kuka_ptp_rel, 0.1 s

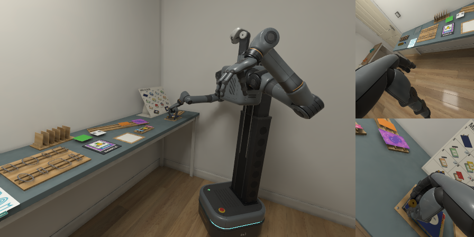R joints -30 44 3 125 14 -63 49, 405 -452 838, 0 1 -100, 87 -50 0, 26, tips 16 26 123, 25 68 125, 6 68 124, -13 40 67. L joints -17 66 56 131 82 -98 17, 386 467 1175, 0 0 -100, -100 0 0, 96, tips 17 13 122, 29 -106 123, 6 -107 125, -18 -107 121. Torso joints 673. Base. Camera 764 1084 1257, -25 -93 -27, -97 25 3

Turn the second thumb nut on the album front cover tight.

R: PTP_REL {A1 -0.03, A2 -0.02, A3 -0.02, A4 0.02, A5 -0.05, A6 0.01, A7 0.01}
R: GRIP(22.8)
R: SET_thumb({thumb_x -0.1, thumb_y 1.9, thumb_z 0.0})
R: SET_index({index_x -0.1, index_y -1.9, index_z 0.0})
R: SET_middle({middle_x 0.0, middle_y -2.2, middle_z 0.2})
